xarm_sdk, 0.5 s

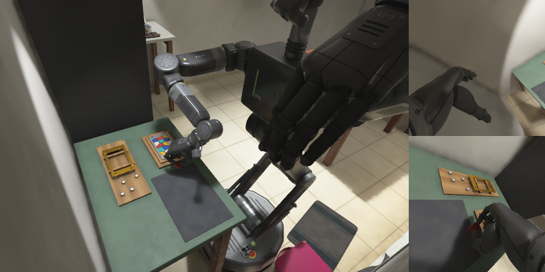R 400 -66 39, 2 -3 -100, 72 -70 3, 8, tips 18 30 107, 18 62 108, 6 44 64, -10 41 58, -22 41 52. L 456 402 577, 0 0 -100, -100 0 0, 96, tips 15 12 123, 21 -106 124, 4 -106 125, -13 -107 122, -28 -104 102. Base. Camera 689 528 756, -43 -63 -65, -85 52 6
right.set_servo_cartesian([400.0, -66.2, 39.2, 178.2, 0.3, 45.9])
right.set_gripper_position(75)
right.move_thumb(17.9, 29.8, 107.0)
right.move_index(17.9, 62.3, 107.9)
right.move_middle(6.1, 44.2, 64.3)
right.move_ring(-10.0, 41.2, 57.8)
right.move_little(-21.5, 40.9, 52.2)
left.set_servo_cartesian([456.1, 402.3, 576.9, 179.9, -0.2, -89.9])
left.set_gripper_position(850)
left.move_thumb(15.0, 12.0, 123.1)
left.move_index(21.1, -105.7, 124.2)
left.move_middle(4.0, -106.2, 125.3)
left.move_ring(-12.6, -106.9, 121.5)
left.move_little(-28.2, -104.4, 102.2)
base.move(0.0, 0.0, 0.0)

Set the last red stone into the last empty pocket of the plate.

right.set_servo_cartesian([372.6, -175.8, 37.0, 178.2, 0.2, 77.7])
right.set_gripper_position(0)
right.move_thumb(17.9, 32.4, 105.0)
right.move_index(18.9, 57.6, 105.7)
right.move_ring(-10.6, 41.7, 57.3)
right.move_little(-21.4, 41.3, 51.8)
left.set_servo_cartesian([455.5, 400.3, 577.8, 179.9, -0.2, -89.9])
base.move(-0.1, -0.2, 0.0)
